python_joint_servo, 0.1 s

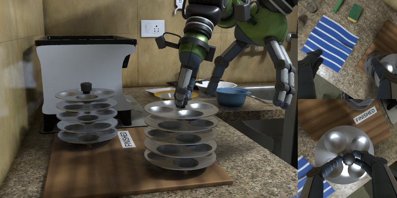R joints -50 25 73 -6 -67 166, 485 189 1028, 10 -28 -96, -51 -84 19, 24, tips 0 -20 144, 12 20 146, -12 22 146. L joints 36 -5 117 43 -99 83, 454 392 1078, 31 15 -94, 42 -91 -1, 120, tips 0 69 145, 12 -68 147, -12 -68 147. Torso joints 828. Camera 769 871 1188, -28 -93 -22, -96 29 0
right.servo_j([-0.875, 0.433, 1.278, -0.113, -1.170, 2.906])
right.gripper.move(0.024)
right.move_thumb(0.000, -0.020, 0.144)
right.move_index(0.012, 0.020, 0.146)
right.move_middle(-0.012, 0.022, 0.146)
left.servo_j([0.634, -0.080, 2.044, 0.757, -1.730, 1.453])
left.gripper.move(0.120)
left.move_thumb(0.000, 0.069, 0.145)
left.move_index(0.012, -0.068, 0.147)
left.move_middle(-0.012, -0.068, 0.147)
torso.move(0.828)

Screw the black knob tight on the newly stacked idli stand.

right.servo_j([-0.842, 0.382, 1.362, 0.140, -1.211, 2.425])
right.gripper.move(0.030)
right.move_thumb(0.000, -0.024, 0.144)
right.move_index(0.012, 0.023, 0.146)
right.move_middle(-0.012, 0.026, 0.146)
left.servo_j([0.633, -0.082, 2.046, 0.757, -1.730, 1.454])
left.move_thumb(0.000, 0.069, 0.146)
